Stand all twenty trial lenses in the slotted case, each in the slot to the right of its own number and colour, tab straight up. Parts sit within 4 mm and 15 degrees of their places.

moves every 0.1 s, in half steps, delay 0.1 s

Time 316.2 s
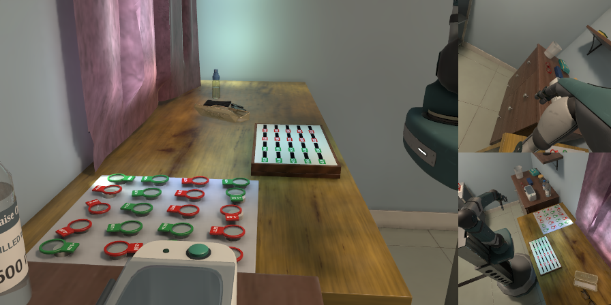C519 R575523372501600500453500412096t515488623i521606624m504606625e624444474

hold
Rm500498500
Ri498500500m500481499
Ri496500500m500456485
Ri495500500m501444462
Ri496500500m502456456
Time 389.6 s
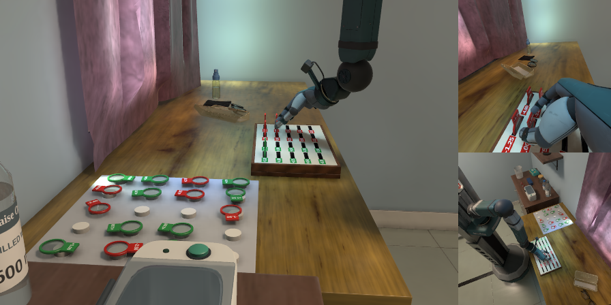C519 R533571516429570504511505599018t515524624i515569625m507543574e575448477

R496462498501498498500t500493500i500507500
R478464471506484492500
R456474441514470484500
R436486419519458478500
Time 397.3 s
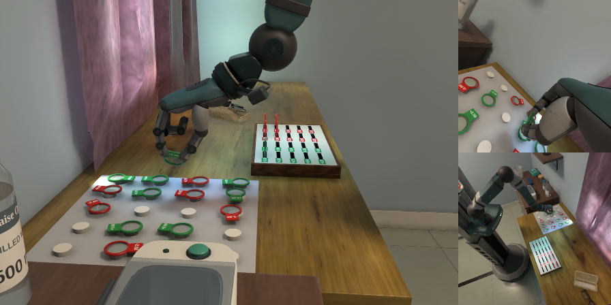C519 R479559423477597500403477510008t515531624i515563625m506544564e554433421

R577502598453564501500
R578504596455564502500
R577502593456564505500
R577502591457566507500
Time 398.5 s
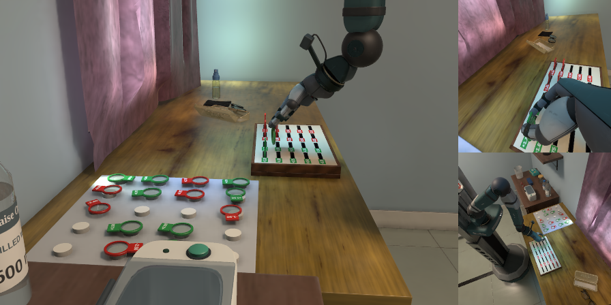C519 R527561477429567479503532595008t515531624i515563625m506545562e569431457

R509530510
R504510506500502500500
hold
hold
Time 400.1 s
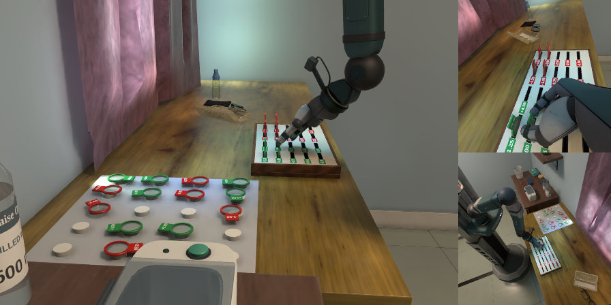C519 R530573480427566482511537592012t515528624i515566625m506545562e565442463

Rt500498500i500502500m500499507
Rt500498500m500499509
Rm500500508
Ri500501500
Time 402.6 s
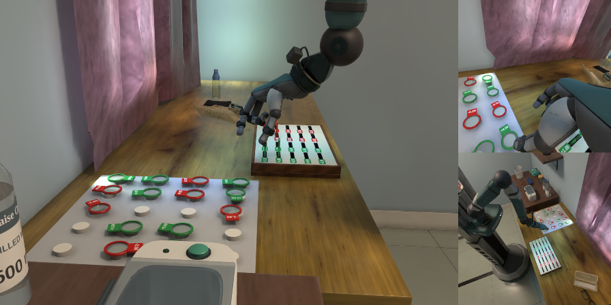C519 R510561451463588472440500580041t515509625i515584625m506543574e561429440

R439498411540436494500
R440498410541438496500
R440498408542438499500
R443500407543438502500
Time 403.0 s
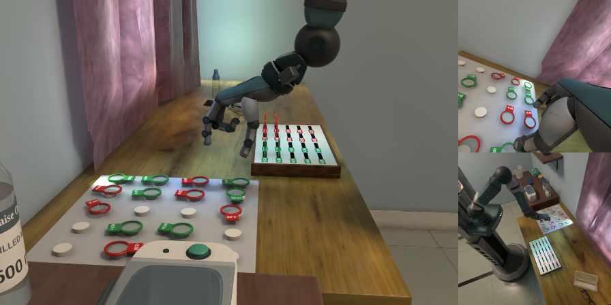C519 R497561434478597487409485539041t515509625i515585625m506543574e557429428

R443500407545438503500
R441500406545438503500
R441502406546440505500
R444502405546440510500
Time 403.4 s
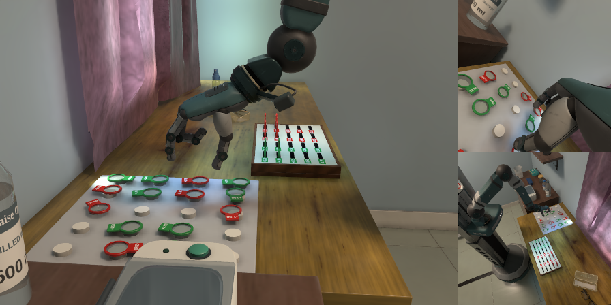C519 R484561415478597511403480487041t515509625i515585625m506543574e554432416

R445502403546440510500
R444504405547442512500
R447518408546444514500
R453544418541452512500
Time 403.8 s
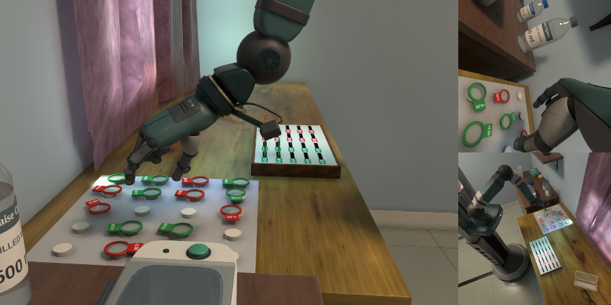C519 R471561396462587532421487440041t515509625i515585625m506543574e551439405

R463562435531464509500
R482562466516482507500
R498550490
R503524499499500502500
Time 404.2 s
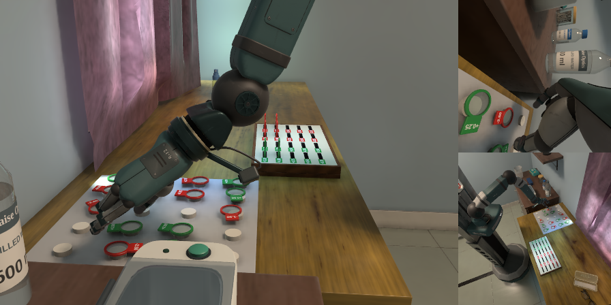C519 R462572383447575539441500419041t515509625i515585625m506543574e546453397

hold
hold
hold
R502520501
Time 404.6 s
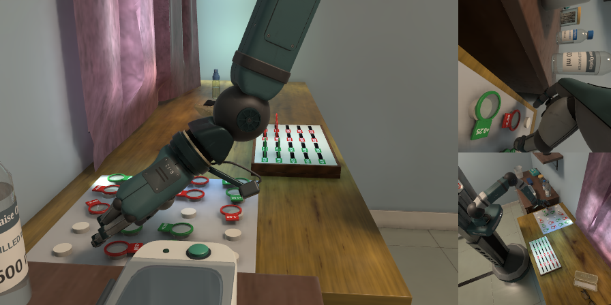C519 R462575383446575538441499419041t515509625i515585625m506543574e545455397

R503538499
R500536500
R501526498
R505514494499500497500
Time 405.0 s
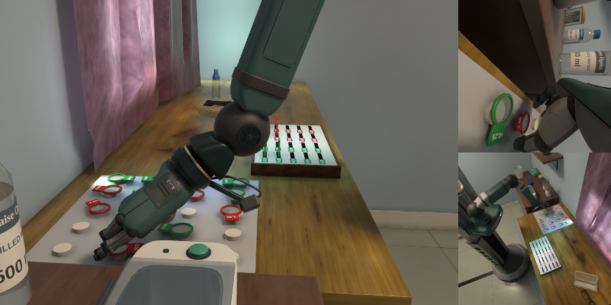C519 R462581383446575538441499419041t515509625i515585625m506543574e544461397

R507504485499498497500
R506498481
R506498481501496503500
R503500484503494503500
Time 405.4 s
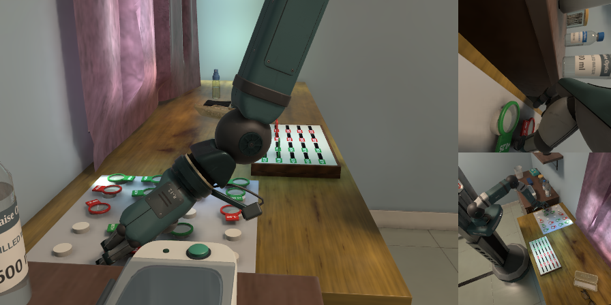C519 R463583380447576537442499419041t515509625i515585625m506543574e544462395

R501502483504492506500
R498500484507490510500
R500500489508490512500t500506500i500494500
R511502509507494514500t500512500i500488500
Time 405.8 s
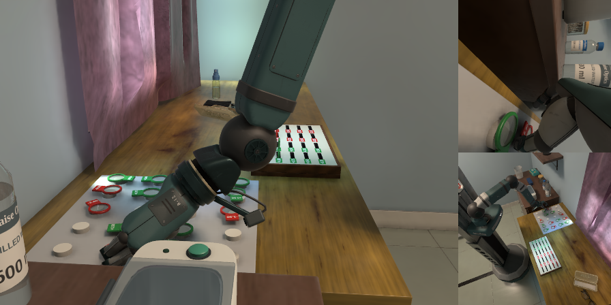C519 R463583376441572537447500415041t515509625i515585625m506543574e544463393

R519504526507496514500i500488500
R513502519t500510500i500493500
R506500507501500503500t500502500i500495500
Rt500503500
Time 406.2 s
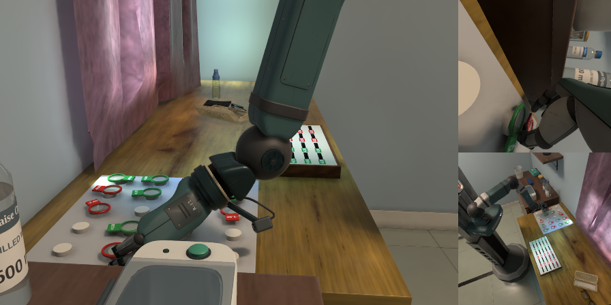C519 R466583379434565538450499413024t515520625i515573625m506543574e544464394

Rt500501500i500498500
R499500502499500502500t500503500i500499500
R499502502501498507500t500504499i500496499
R501502503502498510500t500505500i500495500
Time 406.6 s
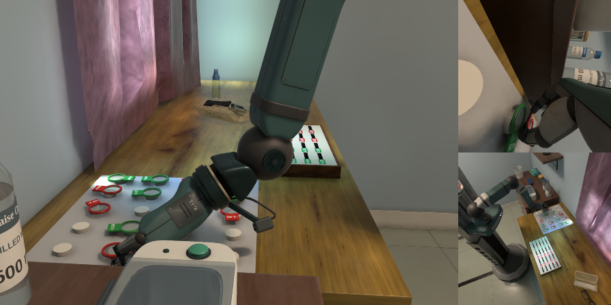C519 R466583380433564538450499414020t515522625i515571625m506543574e544464394

R501502503501498507500t500506500
Ri500497500
Rt500505500i500496500
Rt500505500i500495500
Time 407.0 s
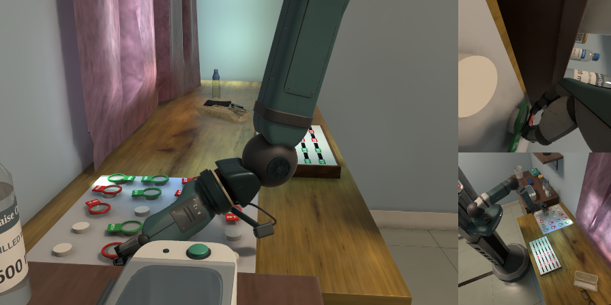C519 R466583380430560538451497413012t515528625i515566625m506543574e544466394

Rt500505500
Rt500503499i500498499
Rt500506498i501494498m500500498
Rt501510497i502490497m500500497
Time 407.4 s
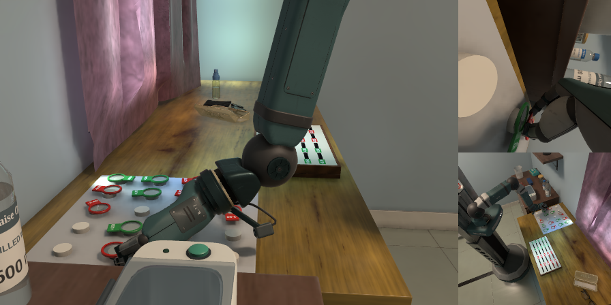C519 R466583380430560538451497413009t515530625i515564626m506543574e544466394

hold
R500498500t500511497i501490497m500500497
R500488500t501511497m500500497
R501470503m500500497
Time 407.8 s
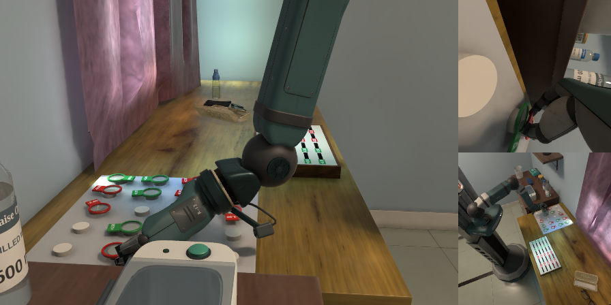C519 R466583380430560538451497413008t515531625i516563625m506543571e544466394

R504430511498504499500m500500497
R511398525493508497500
R527404558481520494500m500500497
R540430592472532490500
